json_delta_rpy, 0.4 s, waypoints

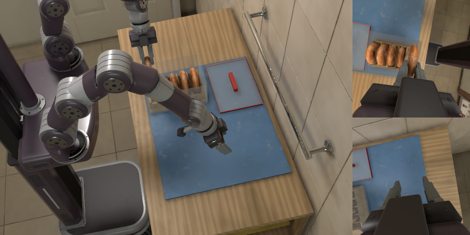R 551 -246 191, 42 0 -91, 1 -100 0, 60. L 354 141 213, 0 -42 -91, -100 -2 1, 21. Base. Camera 365 -935 1392, 3 56 -83, 98 -17 -8

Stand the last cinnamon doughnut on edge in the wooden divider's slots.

{"right": {"position": {"x": 0.3, "y": 0.1, "z": -0.2}}, "left": {"position": {"x": 0.9, "y": 0.7, "z": -57.4}, "rotation": {"roll": 0.1, "pitch": -0.5, "yaw": -0.3}, "grip": 0.20}, "base": {"forward": 0.0, "left": 0.1, "turn_left": 0.0}}
